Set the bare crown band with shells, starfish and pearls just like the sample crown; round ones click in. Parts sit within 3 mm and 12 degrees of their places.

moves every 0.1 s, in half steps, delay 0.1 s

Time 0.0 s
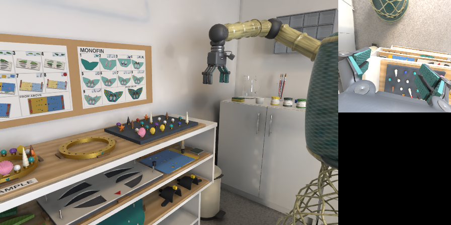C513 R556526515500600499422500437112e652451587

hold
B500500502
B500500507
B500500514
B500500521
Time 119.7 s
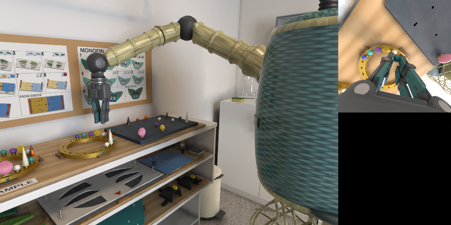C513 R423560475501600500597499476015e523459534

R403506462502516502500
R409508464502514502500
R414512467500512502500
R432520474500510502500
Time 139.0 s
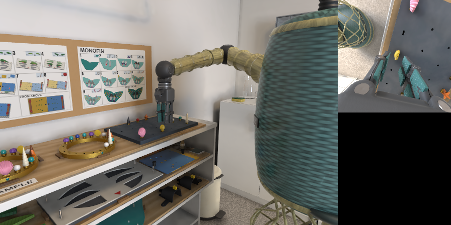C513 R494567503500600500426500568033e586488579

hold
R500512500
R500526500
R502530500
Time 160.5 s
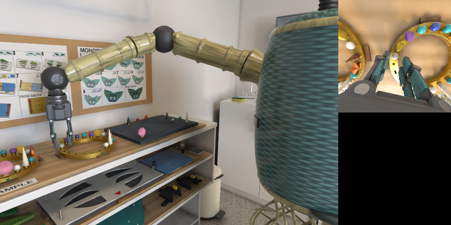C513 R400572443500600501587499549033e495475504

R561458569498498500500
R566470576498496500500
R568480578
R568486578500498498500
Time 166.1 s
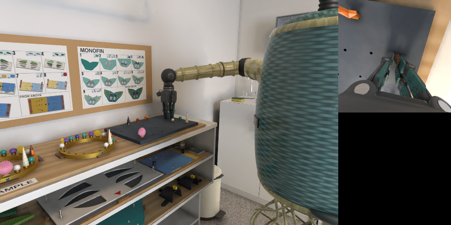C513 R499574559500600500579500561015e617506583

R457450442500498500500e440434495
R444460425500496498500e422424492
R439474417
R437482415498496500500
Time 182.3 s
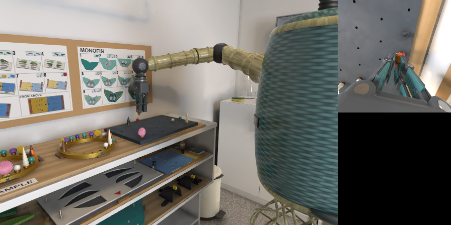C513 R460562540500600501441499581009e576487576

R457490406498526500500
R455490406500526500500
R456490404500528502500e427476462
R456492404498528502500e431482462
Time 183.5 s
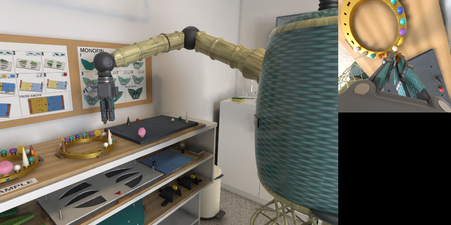C513 R430559475501600500502500600009e524468542

R457502406500528502500e439496435
R457504408500528502500
R455504406500526502500
R455504406500526500500
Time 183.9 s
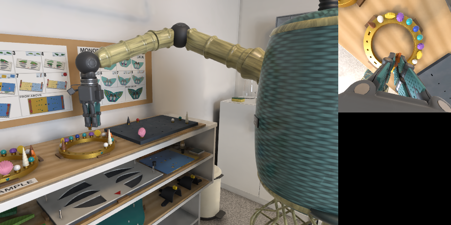C513 R420560454500600500523500597009e511467526

R459508410500526500500
R462512419500522502500
R471518437500518502500
R480522454500514502500
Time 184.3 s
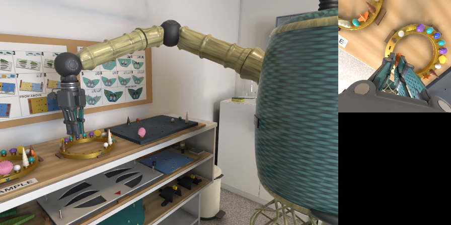C513 R412562438501600500538499593009e502468513

R488522477
R497520492
R500512500
R500506500
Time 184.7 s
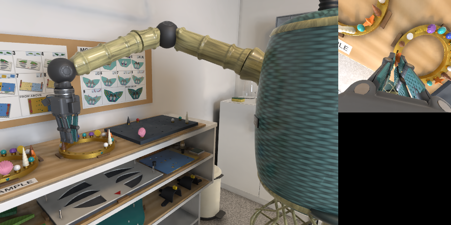C513 R410567433500600500542500591009e498470507

R500502500
R502500502
hold
hold
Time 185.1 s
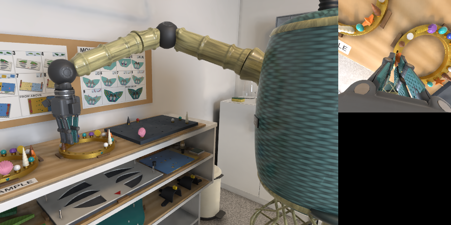C513 R410567433500600500542500591009e498470507

R500512500
R498524502
R498528502
R498524502
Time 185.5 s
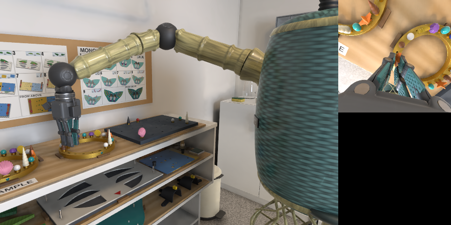C513 R410571434500600500542500591009e497472507

R500520500
R500516500
R500512500
hold
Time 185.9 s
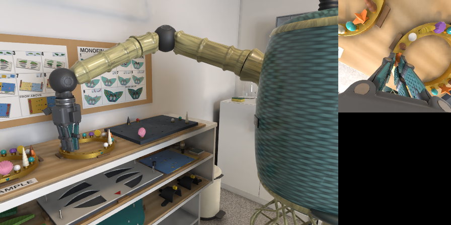C513 R410575434500600500542500591009e496474507

hold
hold
R500504500
R500510500
hold
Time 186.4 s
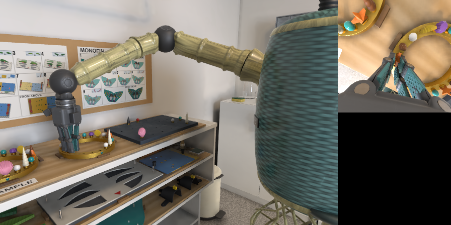C513 R410576434500600500542500591009e496474507

R500504498
hold
hold
R500500500
hold
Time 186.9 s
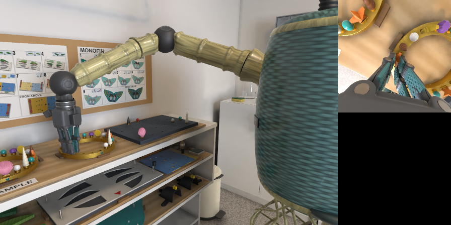C513 R410577434500600500542500591009e496475507

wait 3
R502502500
hold
hold
R500502500
hold
R500502500500500500524
hold
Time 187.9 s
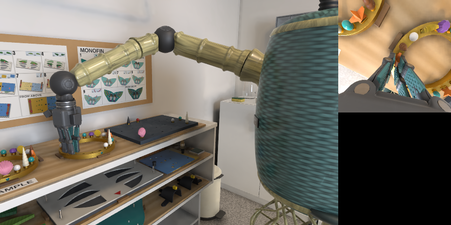C513 R410577434500600500542500591009e496475507

hold
hold
hold
hold
R502478500
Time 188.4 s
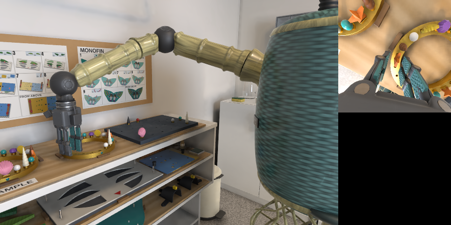C513 R410577434500600500542500591033e496475507

R506454504
R522438524
R544438546500498498500
R559448563
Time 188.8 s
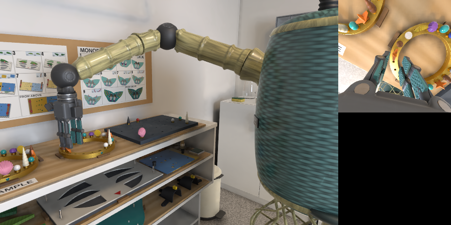C513 R413567438499600500542500591033e502468513

R566464572500498500500
R570476574500496500500
R570480576500496498500
R572484578
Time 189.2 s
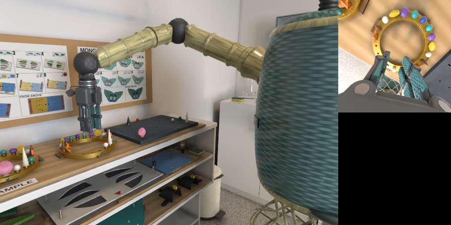C513 R426560451499600500540500592033e513463526

R572488580500498498500e574500578
R572490580500496498500
R572492578
R574492576500498498500
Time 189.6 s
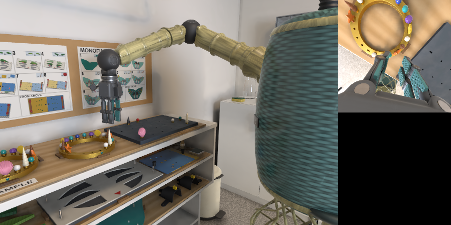C513 R443557471499600500538500593033e534462547

R572494578500496498500
R572496578500496498500
R572498578
R572498578500498498500
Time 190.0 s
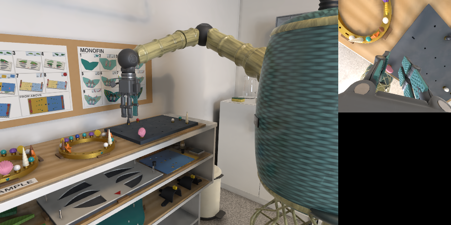C513 R459555488499600500536501593033e555465561

R572498578500496498500e598536556
R572500578502496498500e598544552
R572502578502496498500
R572504578
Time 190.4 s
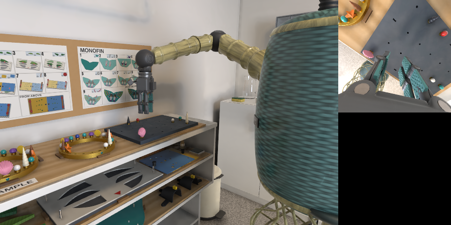C513 R475555506499600500533501594033e577474573

R572504578500498498500
R572504576500496498500
R570506578502496498500
R572510578
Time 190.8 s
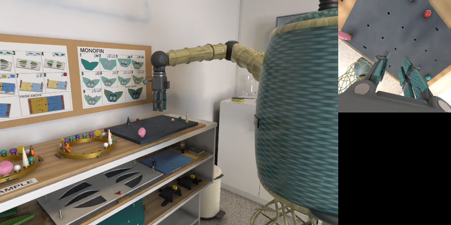C513 R491555523499600499531501595033e601489580

R572510578502498498500
R570512578502496498500
R568518576
R566524572502498498500
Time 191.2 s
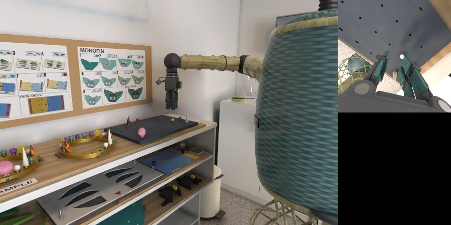C513 R505557538499600499529501596033e617506583

R561528565502496498500
R544536548
R528542530
R513534513
